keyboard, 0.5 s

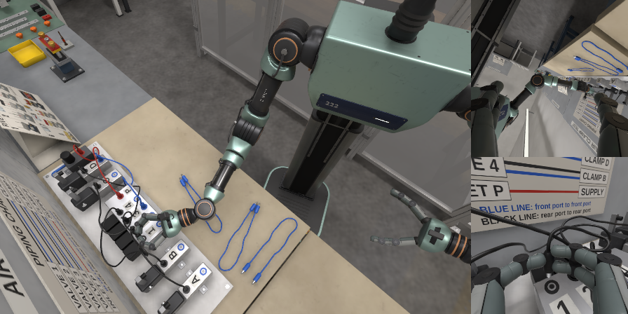R -301 848 201, -93 9 -34, -35 -2 94, 6, tips 0 -13 130, 12 10 131, -12 10 131. L 457 723 232, -75 35 57, -45 36 -82, 126, tips 0 75 145, 12 -74 147, -12 -74 147. Base. Camera 1780, 2 86 51, 100 -2 0

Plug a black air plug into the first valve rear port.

R> a1 f5 w1 i1 e2 l1 x6
